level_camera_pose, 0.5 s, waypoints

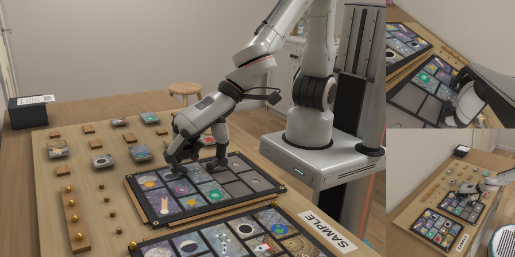R 5 417 718, -8 100 -4, -91 -9 -40, 28, tips 24 32 154, 24 101 157, 9 62 104, -14 59 90, -30 54 81. Base. Camera 442, 0 39 92, 100 0 0
R501604430492600496409491460028t500500500i500500500m500500500r500500500l500500500 B500500500

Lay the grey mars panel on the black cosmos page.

R502599432492600496409491460029t499499502i499501501m500500501r500499503l500501503
